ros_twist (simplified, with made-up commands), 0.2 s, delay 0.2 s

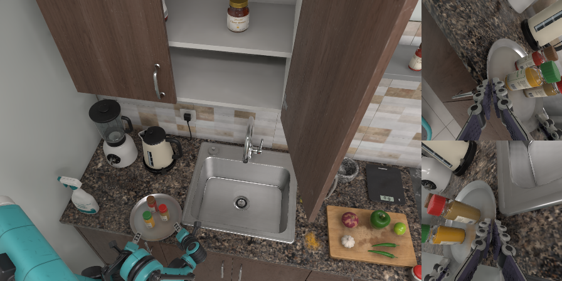R 444 -182 27, 61 53 -59, -17 -64 -75, 4. L 364 -14 26, 80 11 -59, 59 -33 74, 4. Camera -171 -506 1485, 61 15 -78, 20 -98 -3

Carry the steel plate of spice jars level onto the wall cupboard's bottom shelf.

right_twist: {linear: {x: -0.001, y: 0.000, z: 0.059}, angular: {x: 0.00, y: 0.00, z: 0.00}}
right_gripper: {position: 0.000}
left_twist: {linear: {x: 0.000, y: 0.000, z: 0.060}, angular: {x: 0.00, y: 0.00, z: 0.00}}
left_gripper: {position: 0.000}
